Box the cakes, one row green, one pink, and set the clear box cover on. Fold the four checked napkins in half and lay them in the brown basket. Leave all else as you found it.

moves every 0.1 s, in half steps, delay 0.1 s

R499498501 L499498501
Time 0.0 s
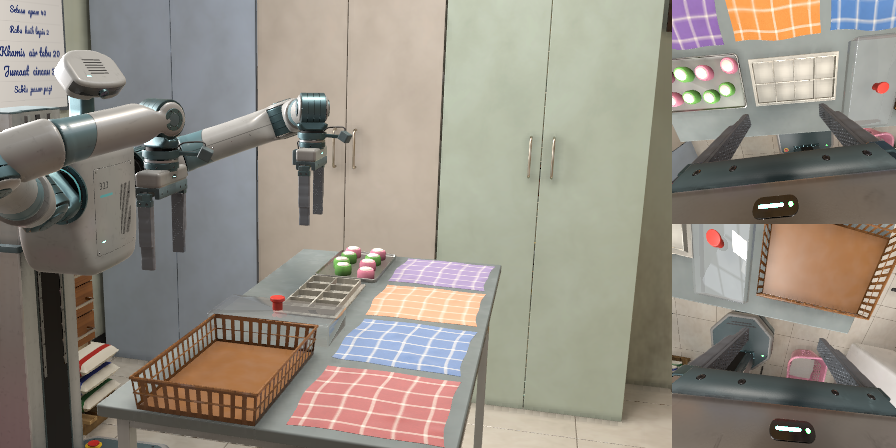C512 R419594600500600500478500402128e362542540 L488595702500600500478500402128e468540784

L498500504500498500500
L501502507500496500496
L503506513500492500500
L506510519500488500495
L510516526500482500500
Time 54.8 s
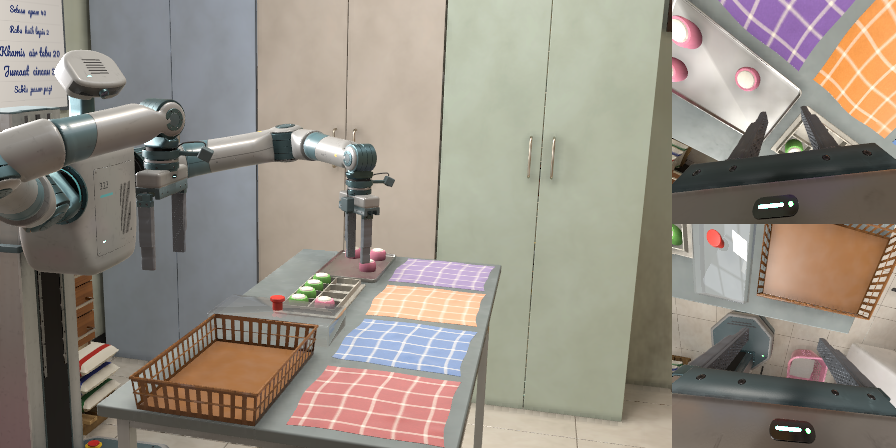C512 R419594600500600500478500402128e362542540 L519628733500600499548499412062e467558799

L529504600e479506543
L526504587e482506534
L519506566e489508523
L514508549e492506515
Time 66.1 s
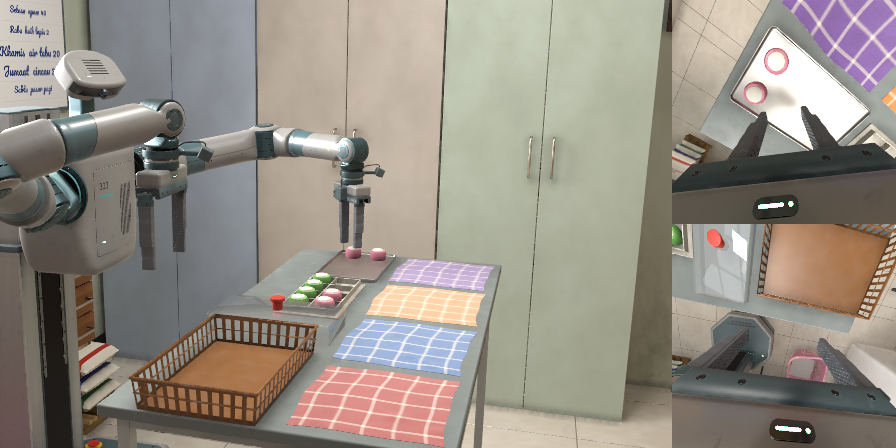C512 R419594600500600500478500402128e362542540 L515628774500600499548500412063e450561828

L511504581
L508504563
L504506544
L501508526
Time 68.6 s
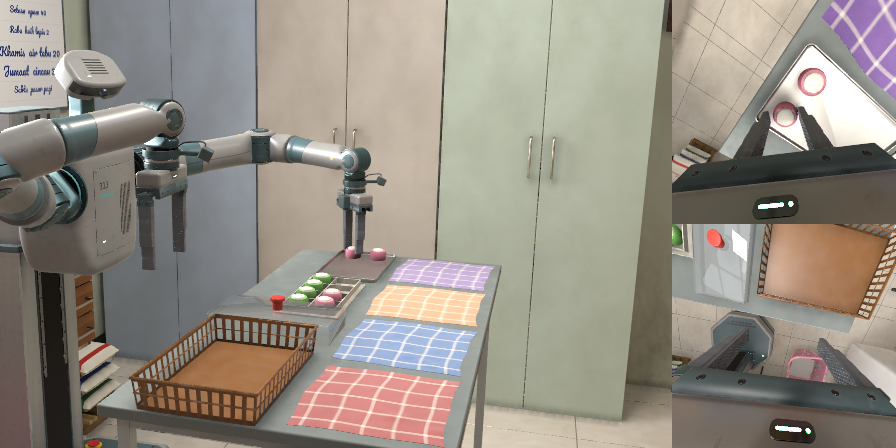C512 R420594600500600500478500402128e362542540 L517637789500600500548500412050e445565833

L497498500500500500497
hold
L497498500500500500497
hold
hold
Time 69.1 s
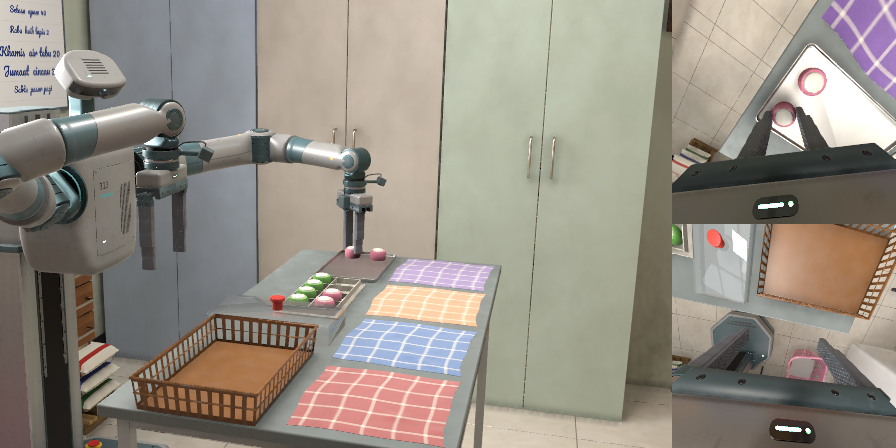C512 R420594600500600500478500402128e362542540 L517637789500600500548500412045e445565833

hold
hold
hold
hold
L497496497
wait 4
L497490500
L497480500
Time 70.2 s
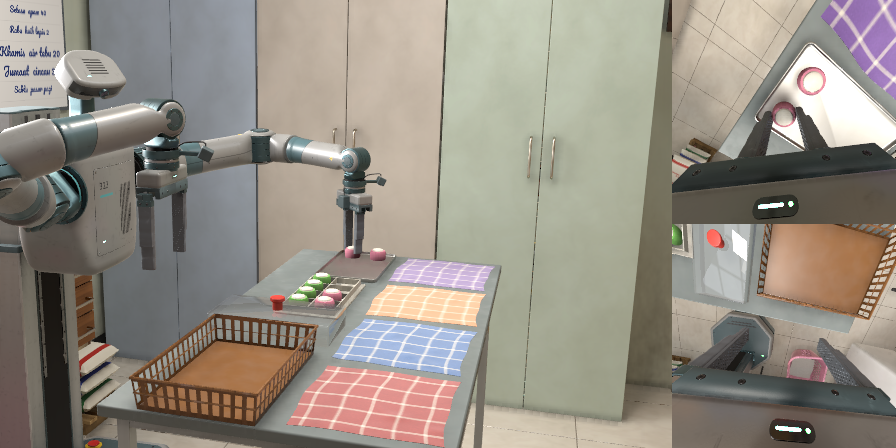C512 R420594600500600500478500402128e362542540 L517637789500600500548500412045e445565833

L497466500
L499456501
L499456501
L499460499
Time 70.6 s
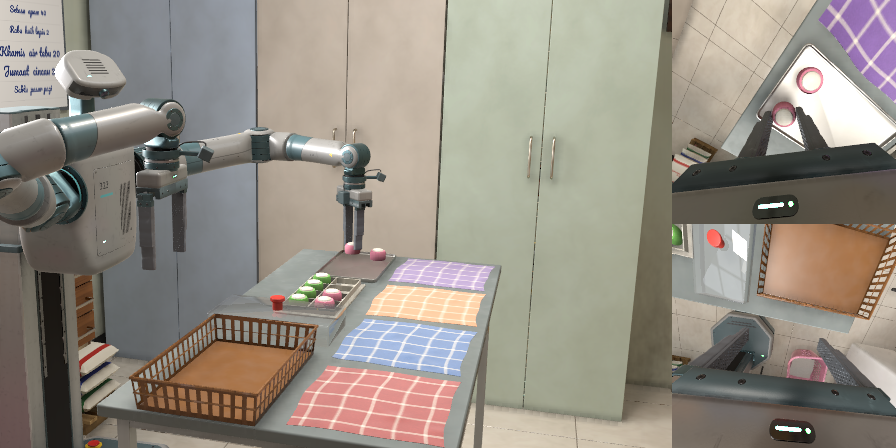C512 R420594600500600500478500402128e362542540 L517633789500600500548500412045e445564834

L498470491
L495478483
L493486468
L491490454
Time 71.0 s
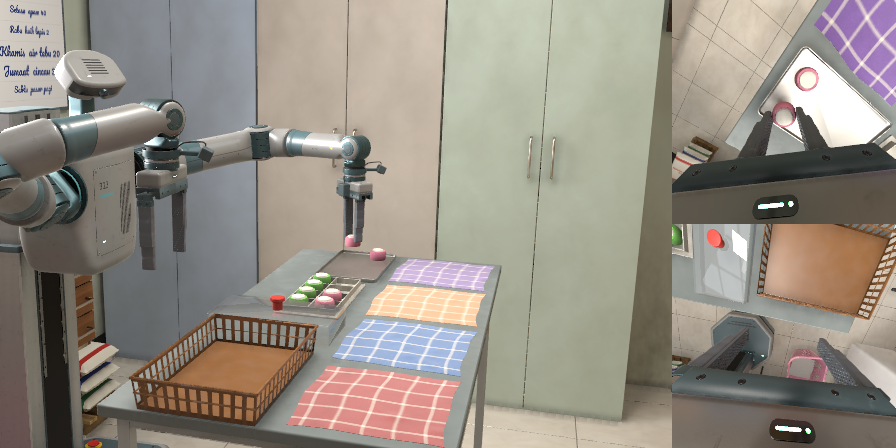C512 R420594600500600500478500402128e362542540 L517628788500600500548500412045e445562833

L491490439
L489492424e527486468
L488492411
L486492403
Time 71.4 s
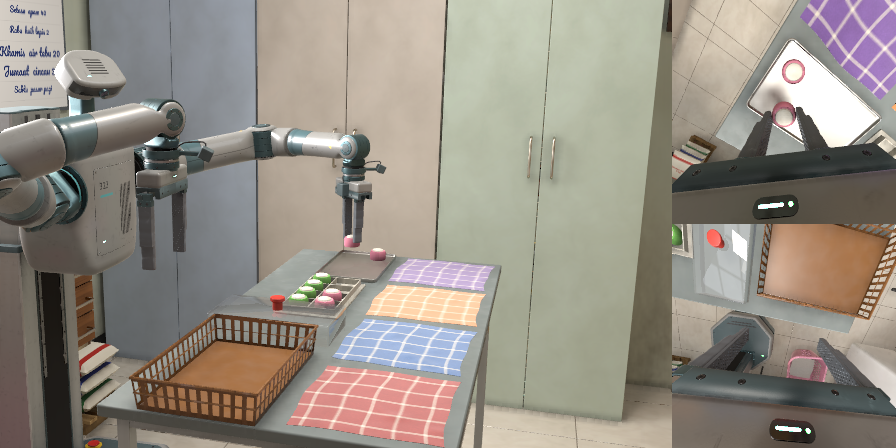C512 R420594600500600500478500402128e362542540 L516626779500600500548500412045e448561830

L485494396
L484494391
L483496390
L484496391
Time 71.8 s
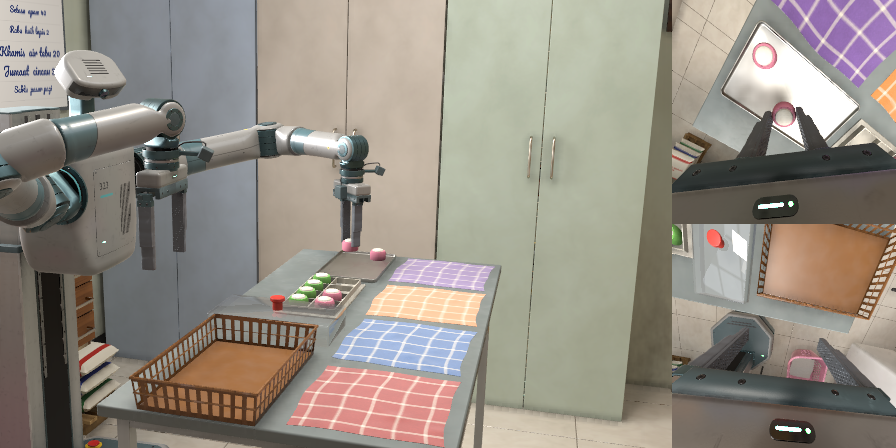C512 R420594600500600500478500402128e362542540 L514626763500600500548500412045e453559823

L485496396e541488437
L486496400
L485498404
L485498404
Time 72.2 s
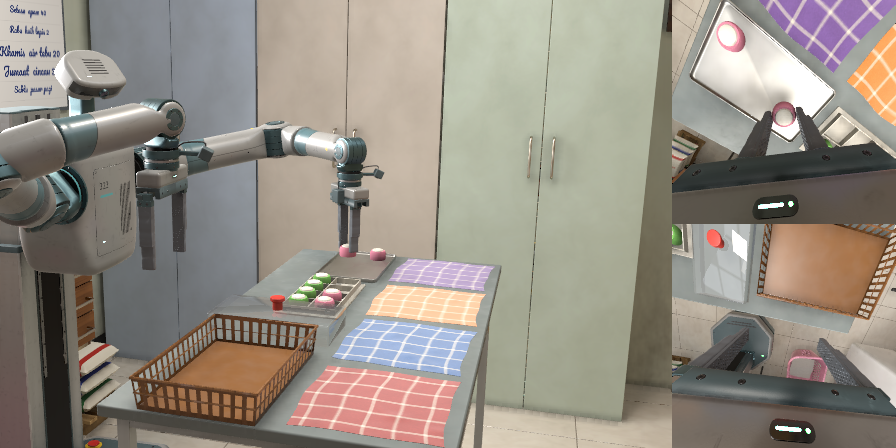C512 R420594600500600500478500402128e362542540 L512625747500600500548500412045e460557813

L485500401
L485500398499498499500
L484502394
L484502391e535494413
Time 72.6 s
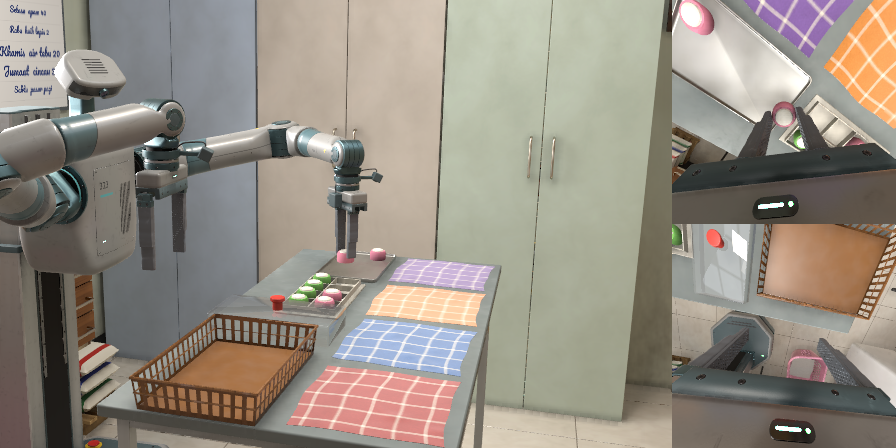C512 R419594600500600500478500402128e362542540 L510626731500600500548500412045e465556803

L484502391e532492410
L484502394
L486502400
L486504408
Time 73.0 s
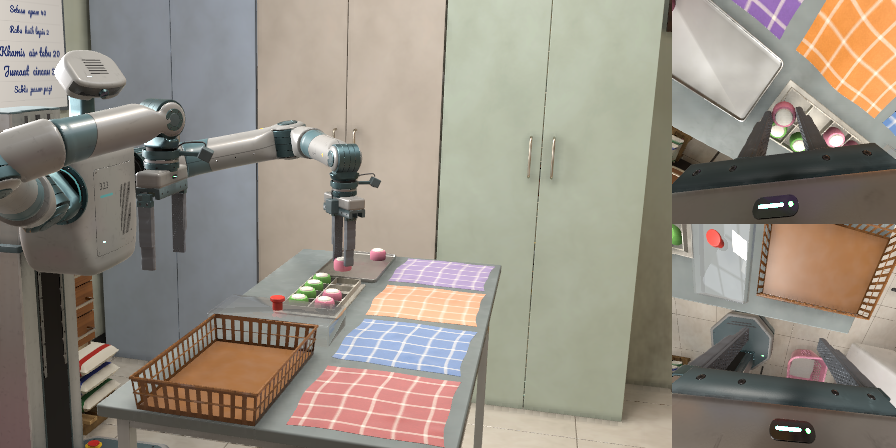C512 R419594600500600500478500402128e362542540 L508626714500600500549500413045e470555790

L488504420
L490504431
L493506450
L494508466
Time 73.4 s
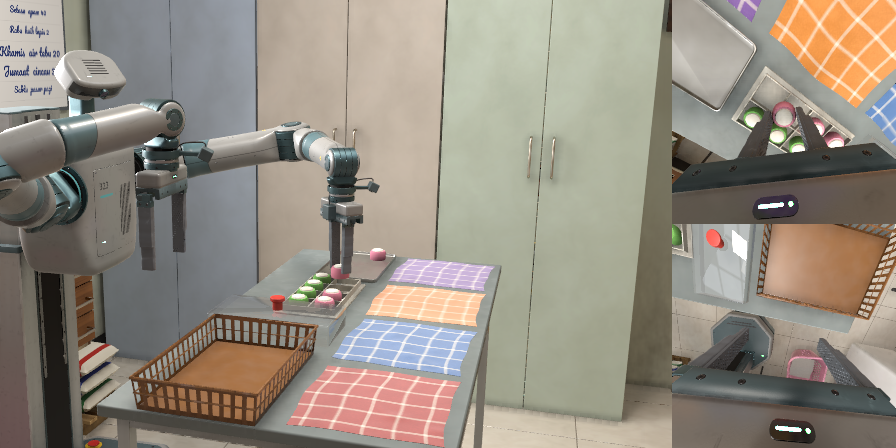C512 R419594600500600500478500402128e362542540 L506627700500600500549500413045e473555778

L497510481
L496516493
L499522499
L499528501
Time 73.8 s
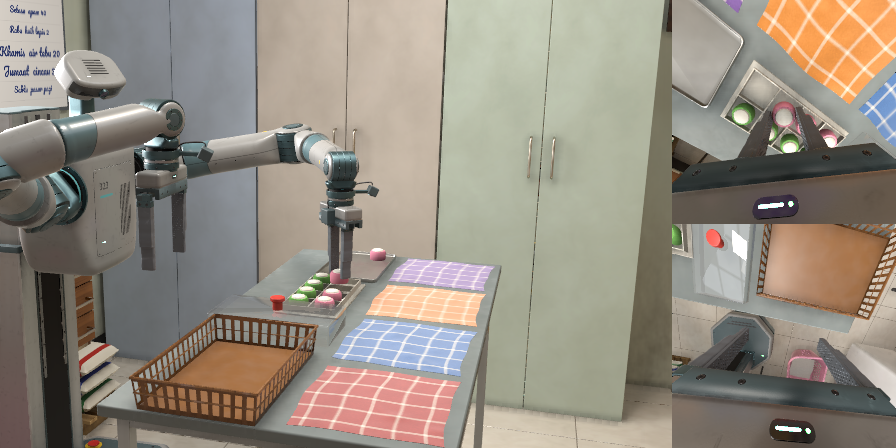C512 R419594600500600500478500402128e362542540 L506629695500600500549500413045e474556774

L499532501
L499532501
L497528503
L497520503
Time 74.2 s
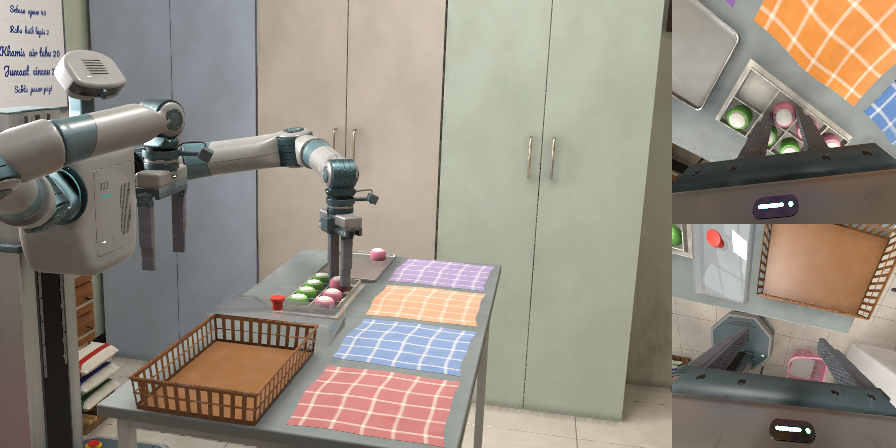C512 R419594600500600500478500402128e362542540 L505634695500600500549500413045e474559774

L499512501
hold
hold
hold
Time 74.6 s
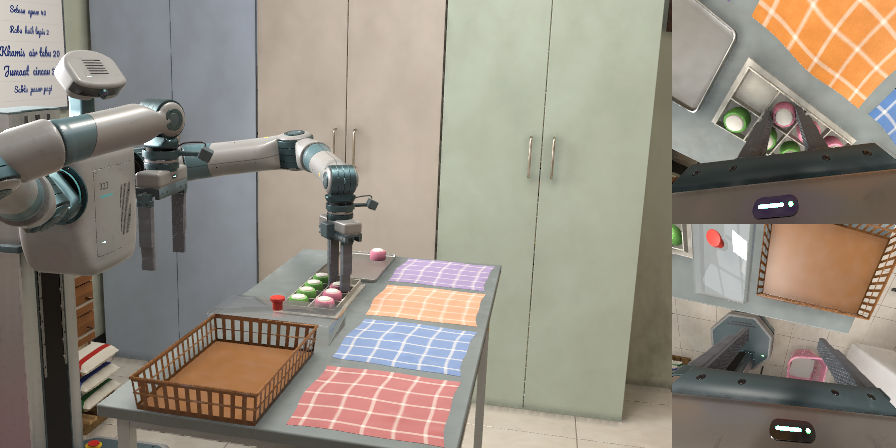C512 R419594600500600500478500402128e362542540 L505637695500600500549500413045e475561774

hold
L500500503500500500517
hold
hold
hold
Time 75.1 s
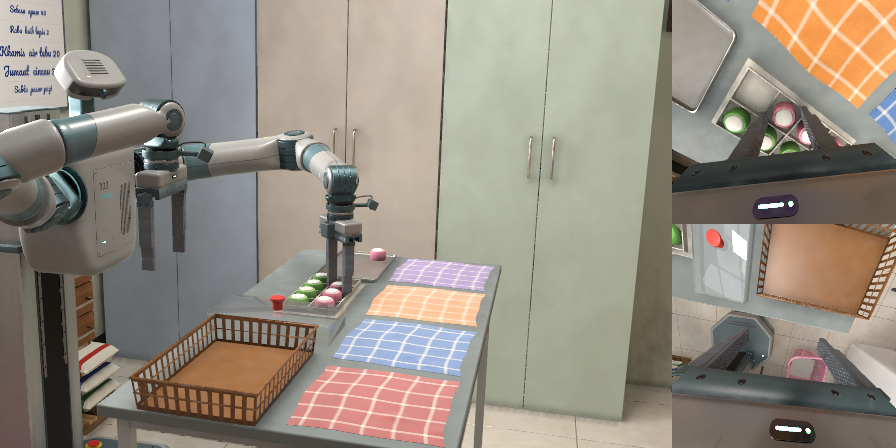C512 R419594600500600500478500402128e362542540 L505637695500600500549500413062e475561774

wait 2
L499486501
L499474501
L499460501
L497456503
L499462511e496474504
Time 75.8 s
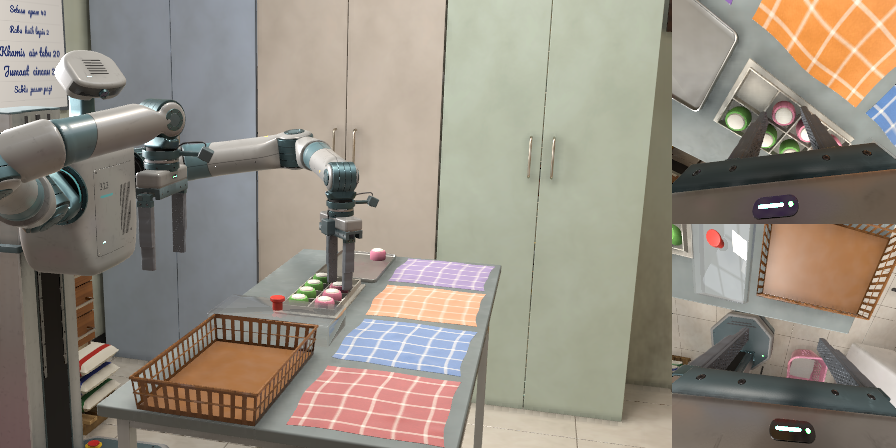C512 R420594600500600500478500402128e362542540 L506634695500600500549500413062e475559774

L504474523e495480512
L512484540e494492527
L518488559e492500542
L525490579e488502556
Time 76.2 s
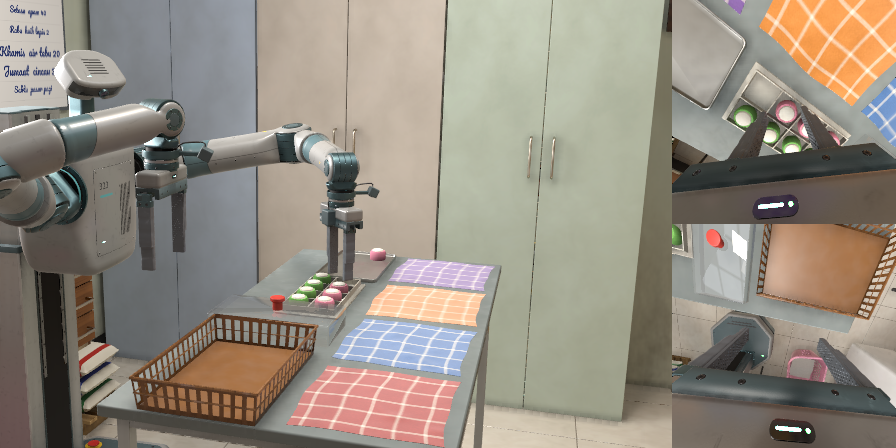C512 R419594600500600500478500402128e362542540 L506629698500600500549500413062e474556776

L530490594
L535492608
L537494617
L538494621
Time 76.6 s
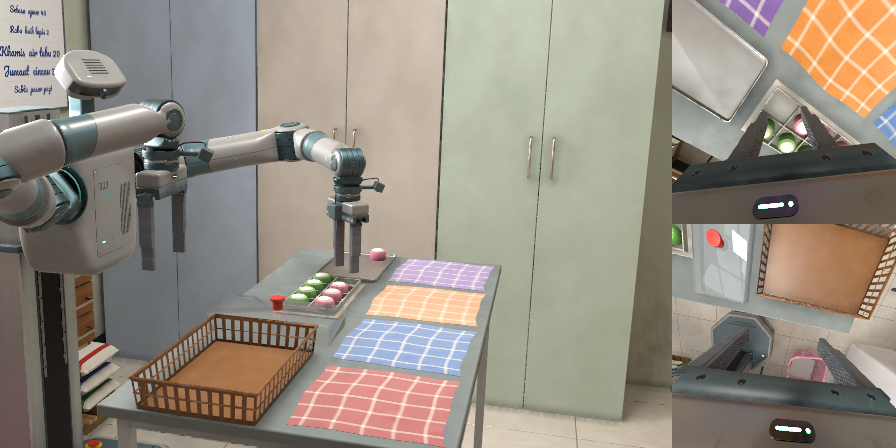C512 R419594600500600500478500402128e362542540 L511628711500600500549500413062e471556787

L537494623
L535496618
L534498614
L534498611e476506554
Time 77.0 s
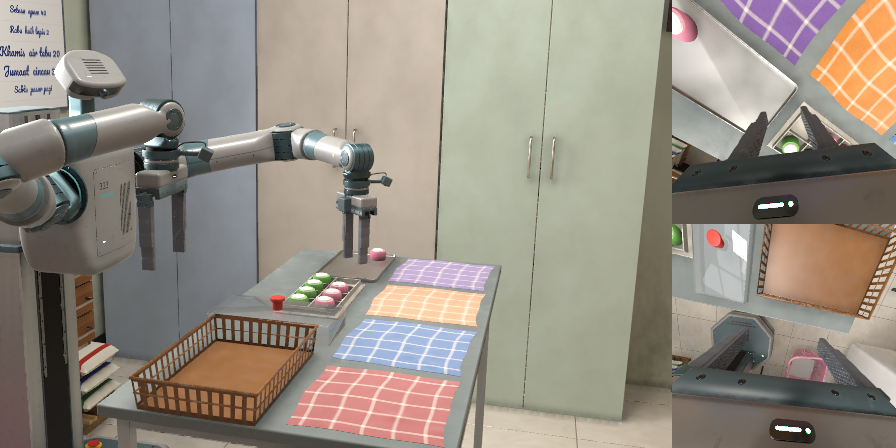C512 R419594600500600500478500402128e362542540 L517627730500600500549500413062e467558799

L536498610e477502547
L536498613
L538500616
L538502621
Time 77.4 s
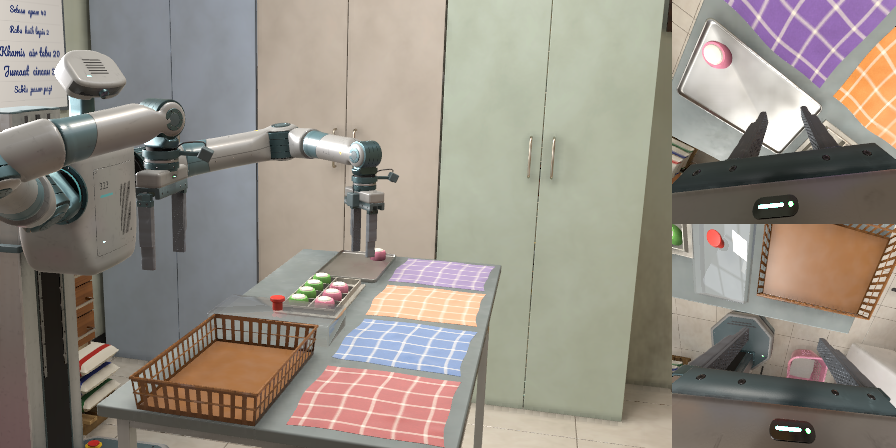C512 R419594600500600500478500402128e362542540 L523627747500600500549500413062e463558808

L538504621
L537504617501502499500
L534504611
L531504598
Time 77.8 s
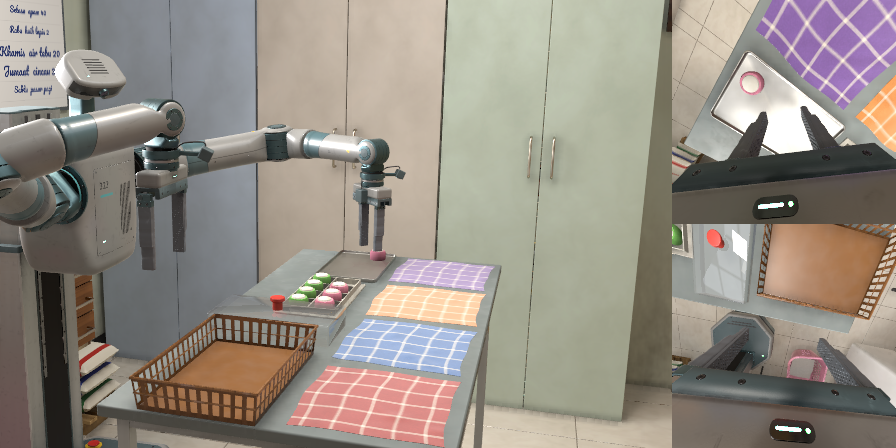C512 R420594600500600500478500402128e362542540 L529628766500600500549500413062e459560815

L526504587
L519504566
L513506548
L507508529
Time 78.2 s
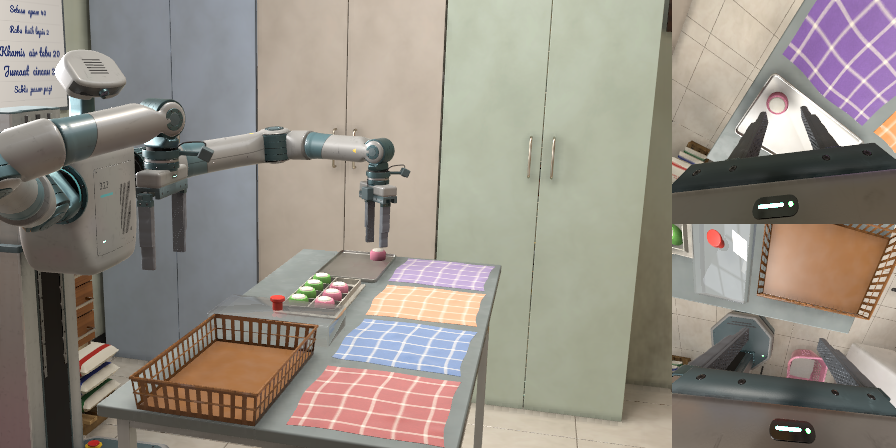C512 R420594600500600500478500402128e362542540 L534629780500600500548500412062e457562818

L503514513
L500518506
L499524501
L499526501e506506495
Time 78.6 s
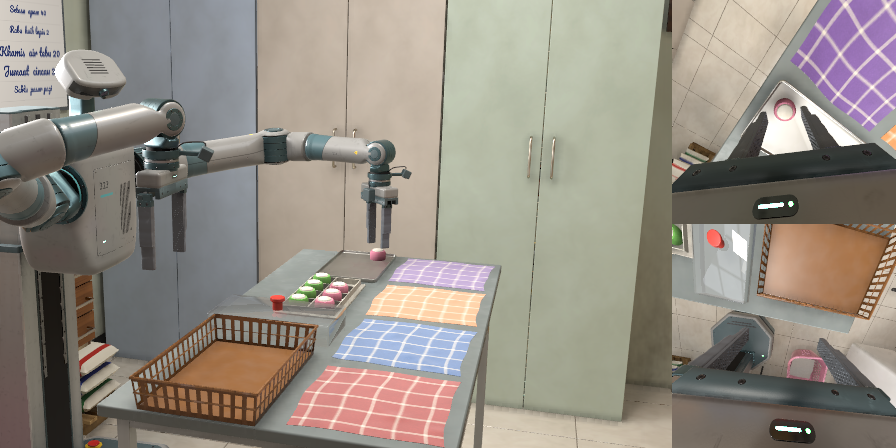C512 R420594600500600500478500402128e362542540 L535631783500600500548500412062e457563819

L499526501
L499522501
L497516500
L497510500
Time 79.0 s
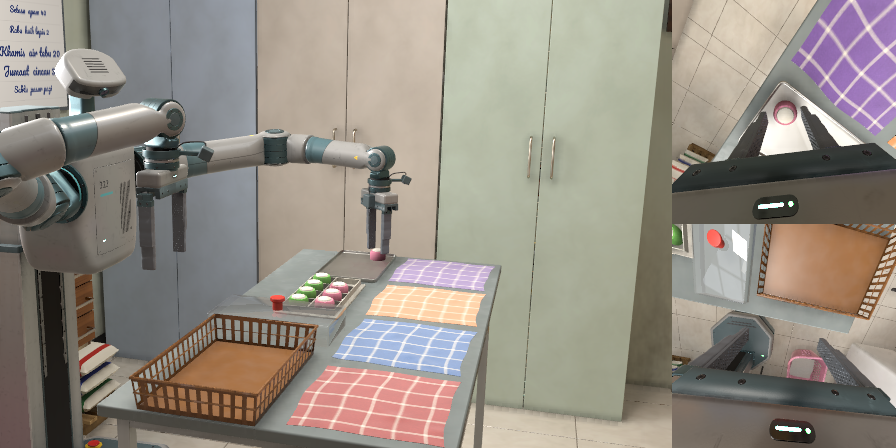C512 R420594600500600500478500402128e362541540 L535635784500600500548500412062e457564819

hold
hold
hold
hold
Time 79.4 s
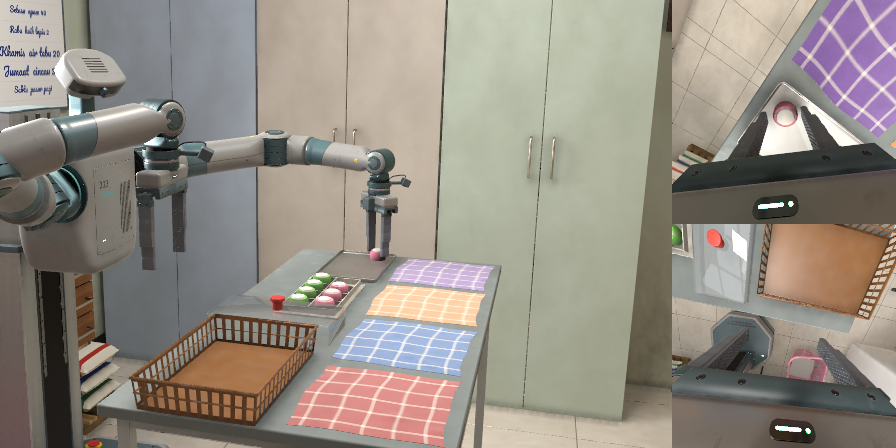C512 R420594600500600500478500402128e362541539 L535637784500600500548500412062e457565819

L500498500500500500497
L500498500500500500496
hold
L497498500500500500497
hold
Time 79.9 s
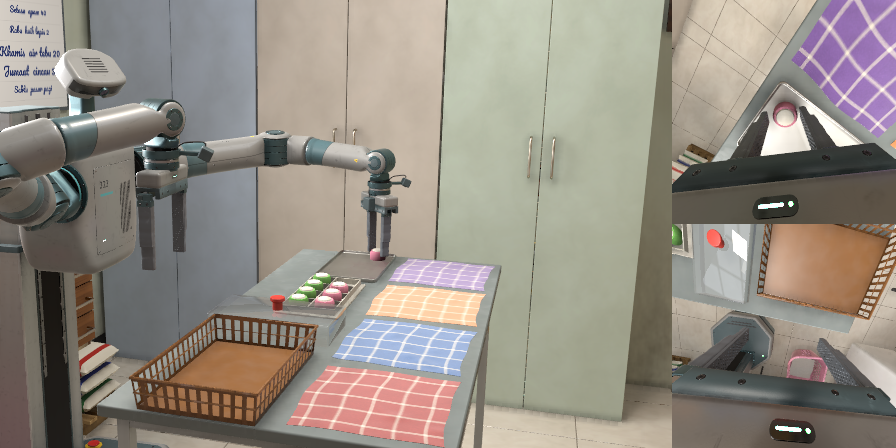C512 R420594600500600500478500402128e362541539 L535637784500600500548500412058e457565819

L497498500500500500497
hold
L499498501500500500497
hold
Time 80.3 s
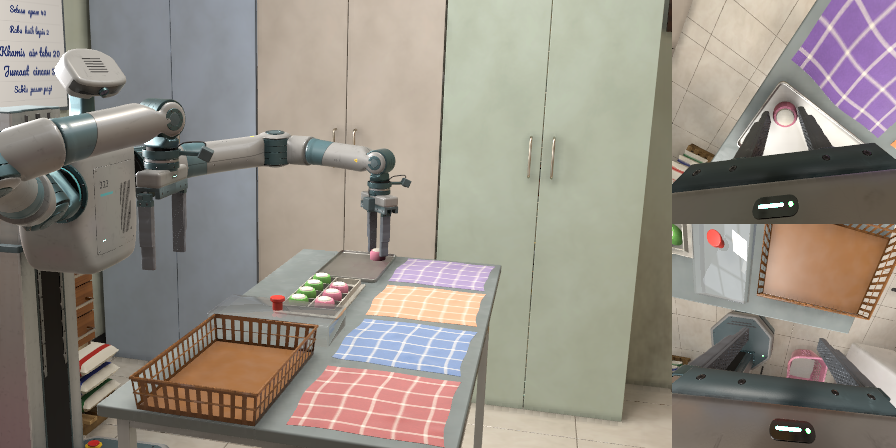C512 R420594600500600500478500402128e362541539 L535637784500600500548500412052e457565819

L497498500500500500497
hold
L497498500500500500497
hold
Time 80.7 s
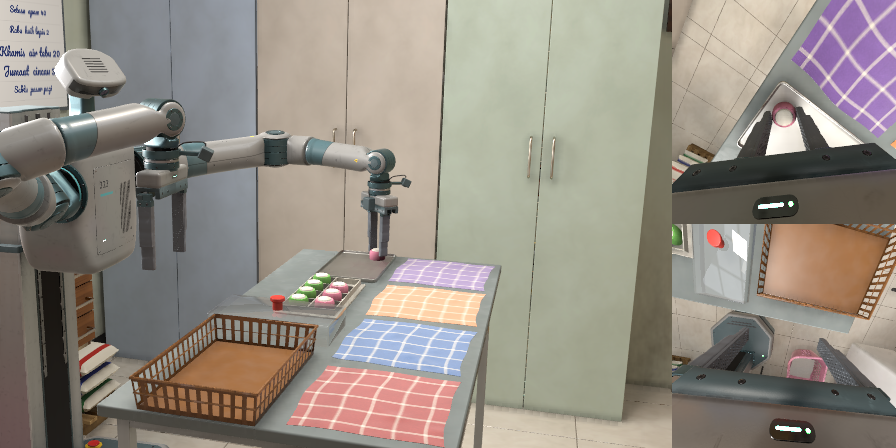C512 R420594600500600500478500402128e362541539 L535637784500600500548500412045e457565819

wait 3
L499488501
L499478501
L499464499
L499456499
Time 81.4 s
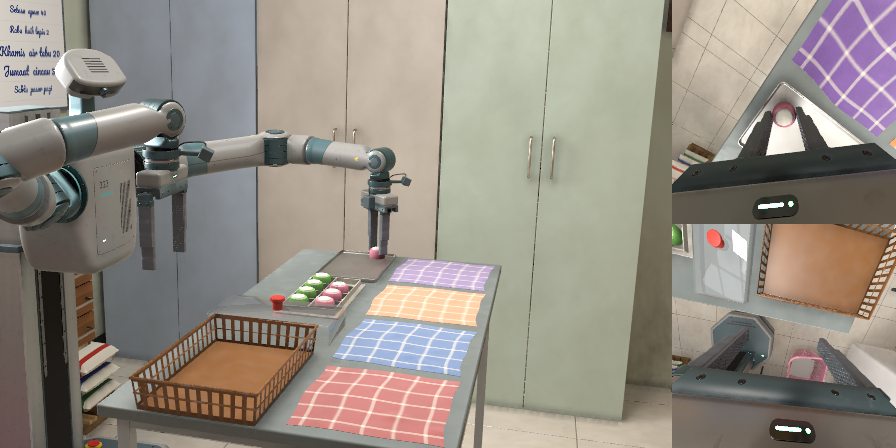C512 R420594600500600500478500402128e362541539 L535635784500600500548500412045e457564819

L499454499
L497458500
L495468494
L491478484
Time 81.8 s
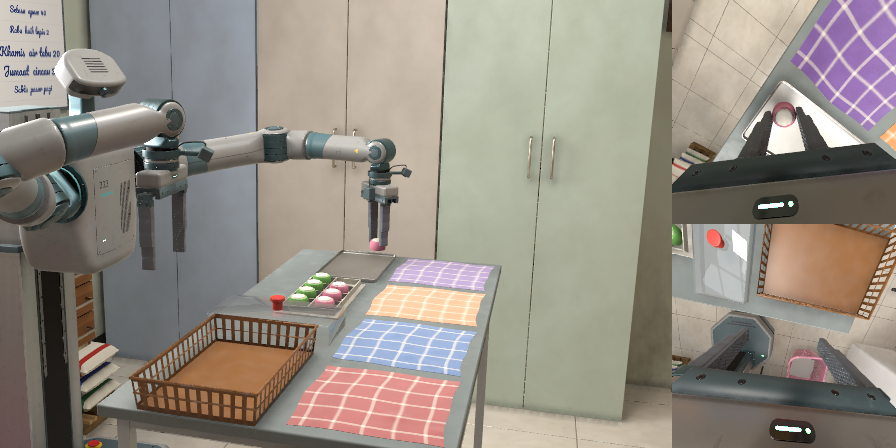C512 R419594600500600500478500402128e362541539 L535629783500600500548500412045e457562818

L488484468
L482488452
L477490435
L472490423
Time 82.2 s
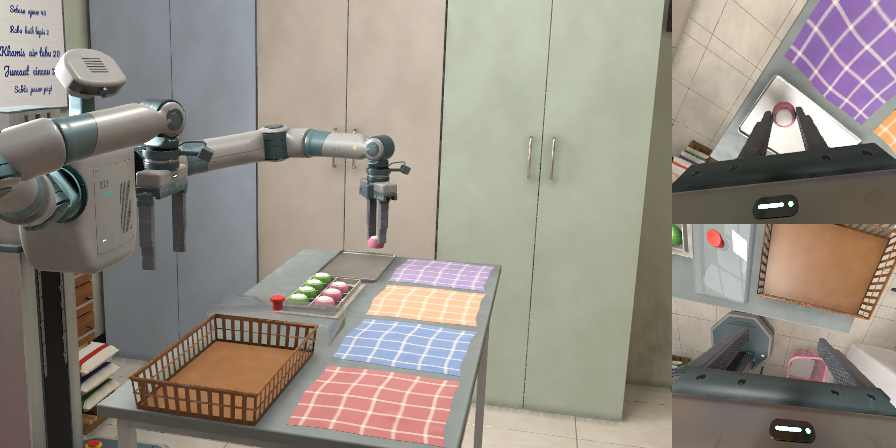C512 R420594600500600500478500402128e362541540 L533627778500600500548500412045e457561818

L467492412
L465492406e516486470
L463494401
L463494401
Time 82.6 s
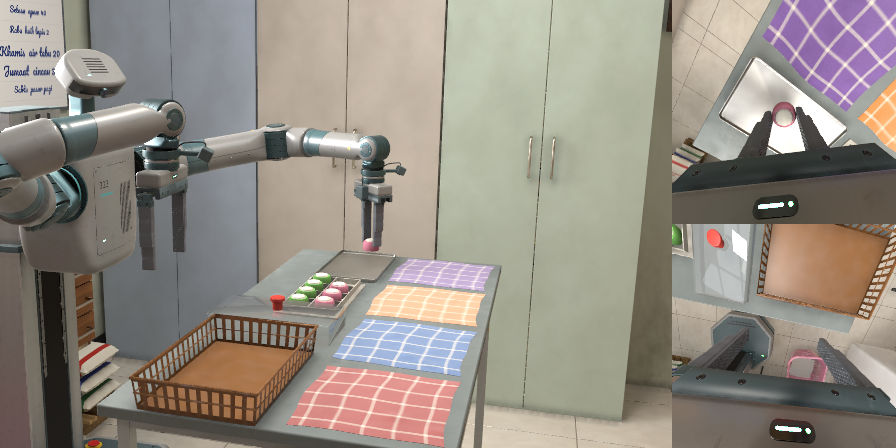C512 R420594600500600500478500402128e362541540 L529626765500600501548500412045e459559815

L463494404
L464496409499498501500
L466498410
L467500412
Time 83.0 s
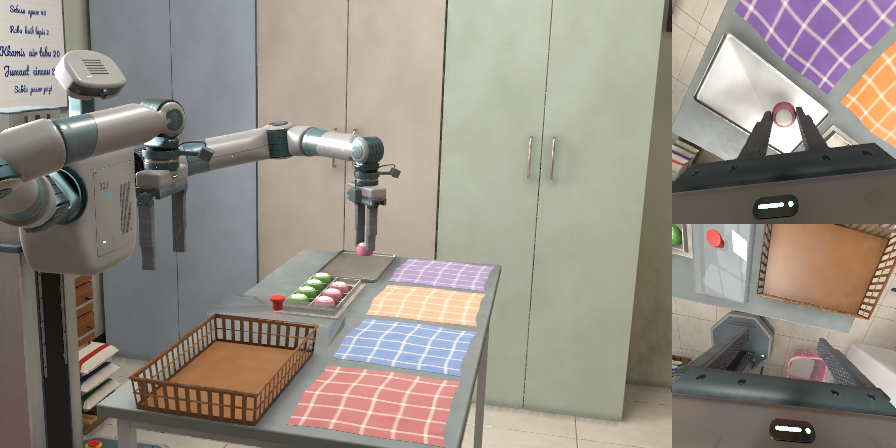C512 R420594600500600500478500402128e362542540 L523625749500600501548500413045e462558810

L467500409
L465500406
L463500401
L463502401e523492442
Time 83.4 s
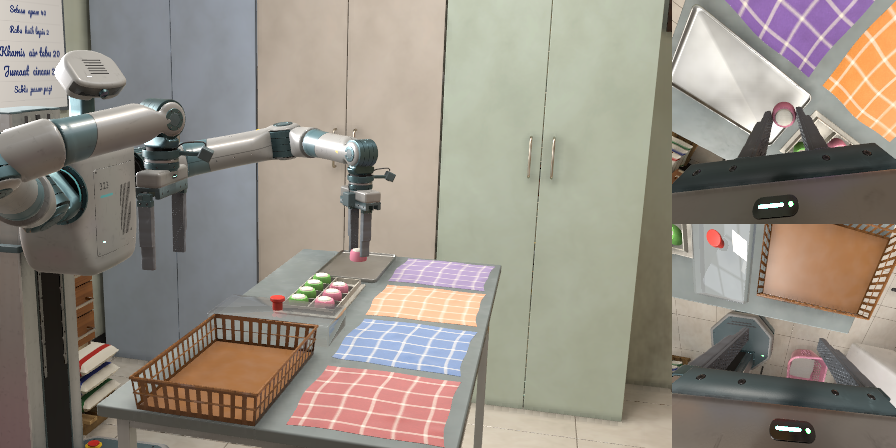C512 R420594600500600500478500402128e362542540 L518625735500600500549500413045e465557803

L463504404
L466504410
L469504420
L473504430
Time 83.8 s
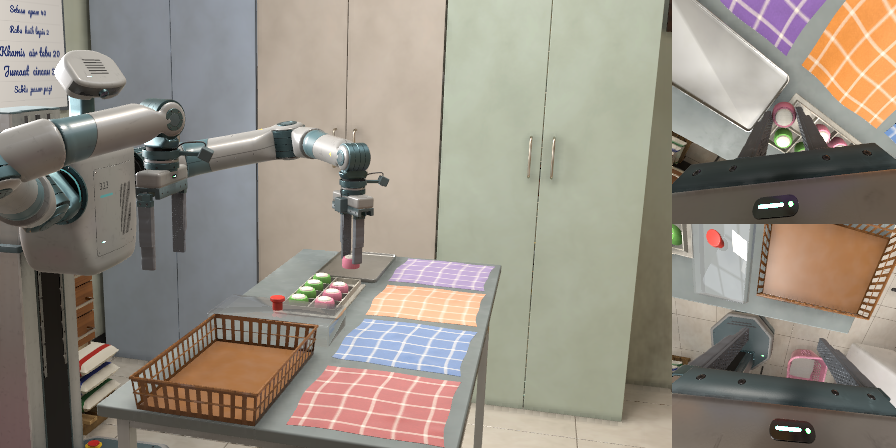C512 R419594600500600500478500402128e362542540 L513626720500600500549501413045e469556794

L479506446
L485508462
L491512478
L495516491
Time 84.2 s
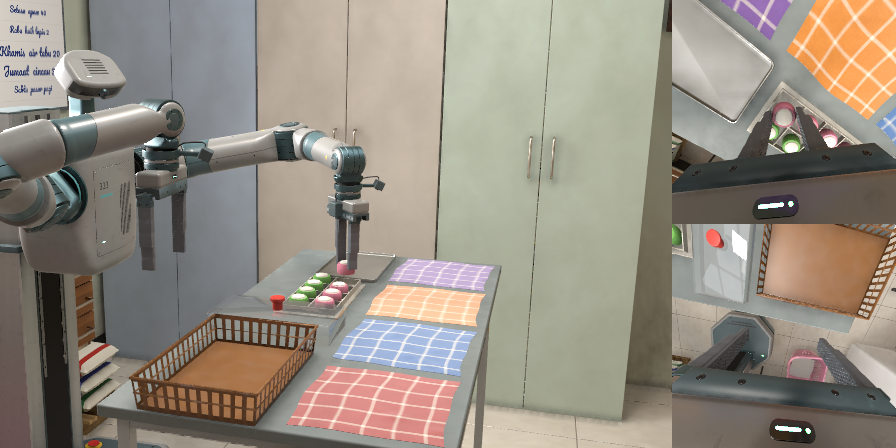C512 R419594600500600500478500402128e362542540 L510627711500600500549500413045e471556787

L496524498
L497530503
L499532501
L499532501
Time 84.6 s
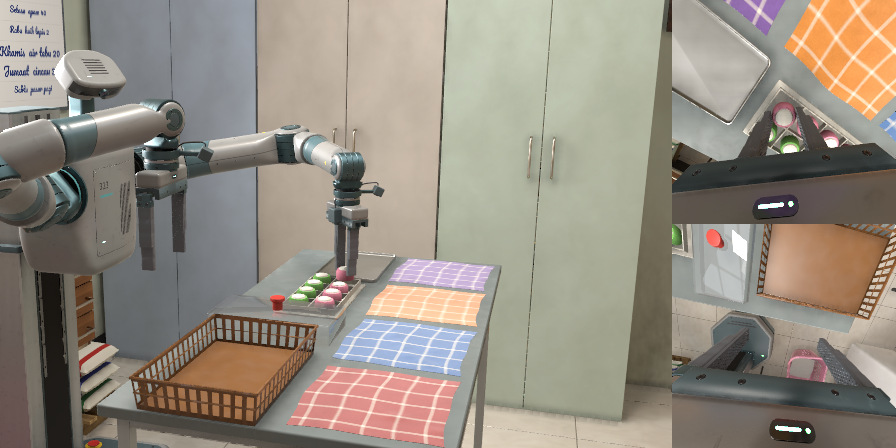C512 R419594600500600500478500402128e362542540 L510632710500600500549500413045e472558786

L499526501
L499520501
hold
L499504501
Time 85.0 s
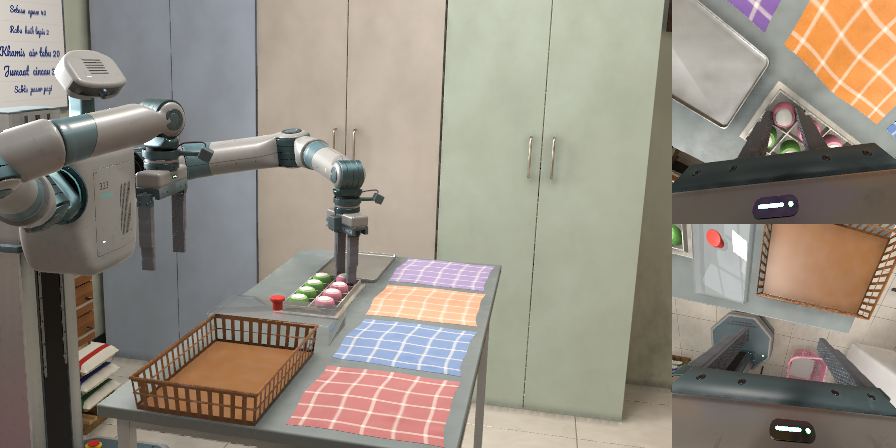C512 R419594600500600500478500402128e362542540 L510636710500600500549500413045e472561786

hold
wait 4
L498498504
hold
hold
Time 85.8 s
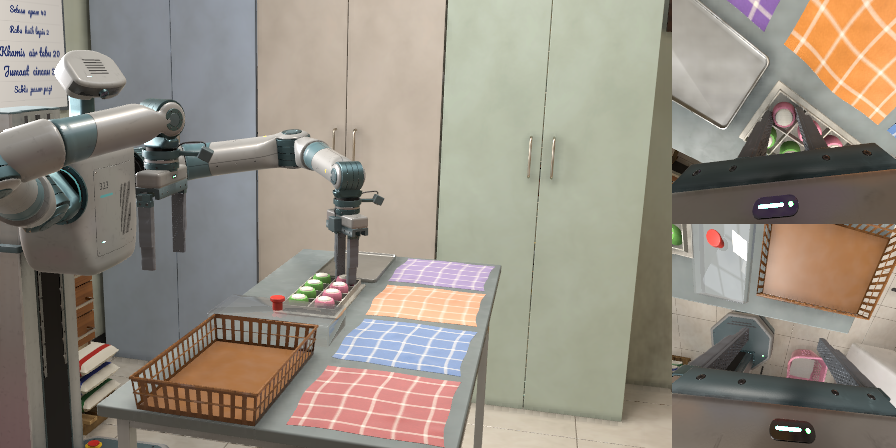C512 R419594600500600500478500402128e362542540 L510636710500600500549500413045e472561786

hold
hold
L499498501500500500518
hold
hold
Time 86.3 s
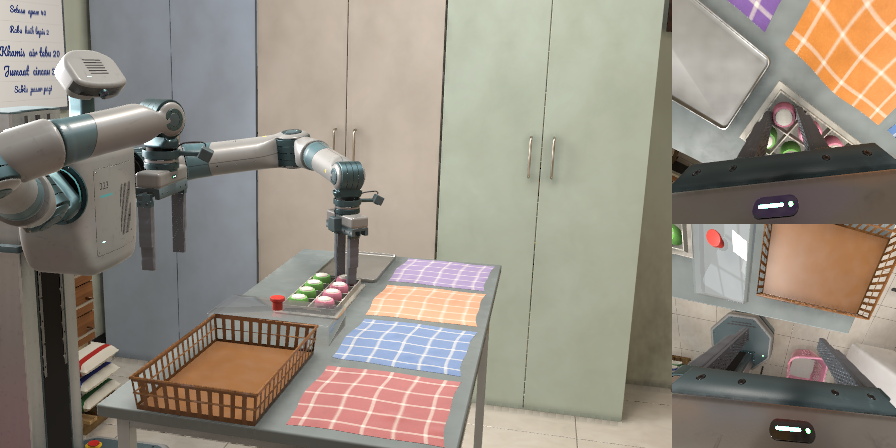C512 R419594600500600500478500402128e362542540 L510636711500600500549500413060e472561787

hold
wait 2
L499486501
L499474501
L499458501
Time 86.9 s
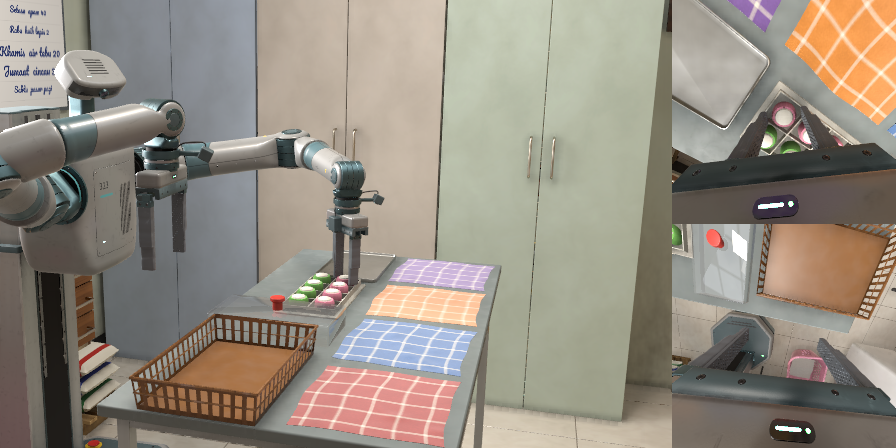C512 R419594600500600500478500402128e362542540 L510636710500600500549500413063e472561786

L497450500e496472498
L495452494499502499500
L490456485500504500497
L481462469500510500500
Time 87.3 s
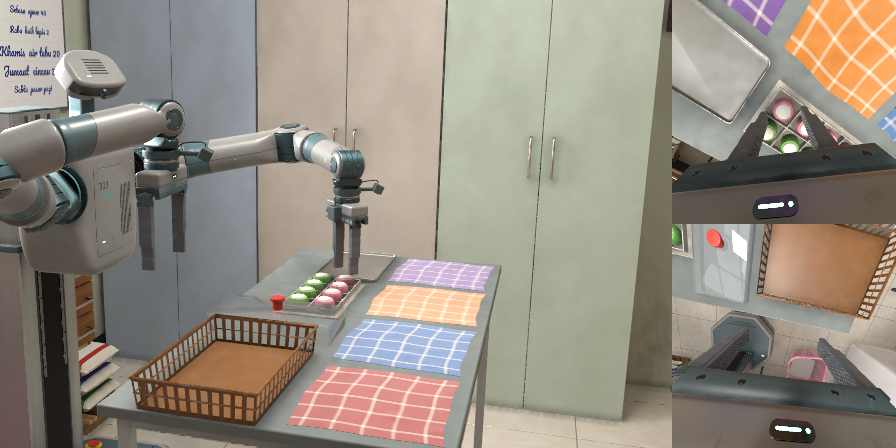C512 R419594600500600500478500402128e362542540 L510629710500600500548500412063e472557786

L473464454500514500500
L466466437500520500500
L459466424500524500497
L451470412500528500500
